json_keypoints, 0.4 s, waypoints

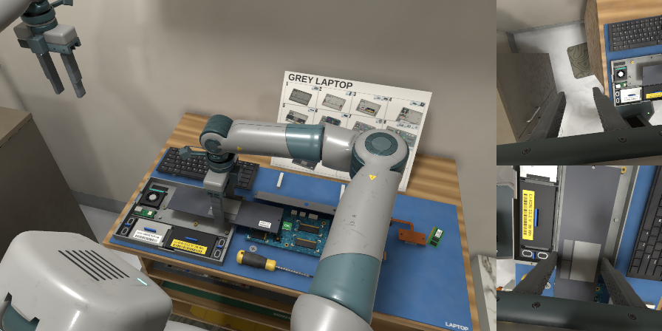R 562 -61 891, 0 0 -100, 98 -19 0, 81. L 698 339 1154, 0 -1 -100, -19 -98 1, 52. Base. Camera -56 -180 1696, 69 6 -72, 8 -100 0
{"right": {"points": [561.8, -60.2, 1011.2, 512.5, -51.1, 891.1, 611.4, -70.4, 891.4]}, "left": {"points": [698.9, 340.2, 1273.9, 691.6, 304.3, 1154.1, 705.1, 374.6, 1153.6]}, "base": [0.0, 0.0, 0.000]}

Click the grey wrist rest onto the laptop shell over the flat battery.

{"right": {"points": [502.9, 46.5, 1000.6, 456.5, 55.2, 880.5, 549.5, 37.6, 880.6]}, "left": {"points": [698.7, 340.7, 1273.9, 691.5, 304.9, 1154.1, 705.0, 375.1, 1153.6]}, "base": [0.0, 0.1, 0.000]}
